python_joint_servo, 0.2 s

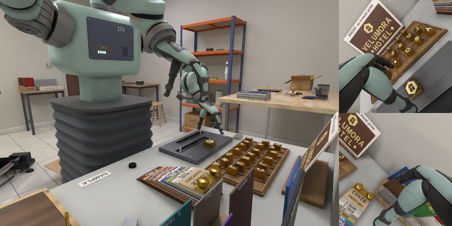R joints 100 52 -97 118 -147 82 -104, 467 -86 251, 0 0 -100, 100 0 0, 81, tips 13 -10 103, 18 89 104, 3 90 105. L joints 27 60 -56 129 40 -87 101, 376 207 81, 1 -1 -100, -100 1 -1, 60, tips 13 9 103, 13 -88 104, 5 -37 65. Torso joints 321. Base. Camera 713 -421 303, -64 74 -22, 76 65 0
right.servo_j([1.751, 0.901, -1.687, 2.068, -2.569, 1.425, -1.820])
right.gripper.move(0.081)
right.move_thumb(0.013, -0.010, 0.103)
right.move_index(0.018, 0.089, 0.104)
right.move_middle(0.003, 0.090, 0.105)
left.servo_j([0.476, 1.041, -0.980, 2.259, 0.701, -1.525, 1.757])
left.gripper.move(0.060)
left.move_thumb(0.013, 0.009, 0.103)
left.move_index(0.013, -0.088, 0.104)
left.move_middle(0.005, -0.037, 0.065)
torso.move(0.321)
base.move(0.000, 0.000, 0.000)

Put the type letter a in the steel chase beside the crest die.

left.move_thumb(0.013, 0.010, 0.103)
left.move_index(0.013, -0.089, 0.104)
left.move_middle(0.005, -0.036, 0.062)
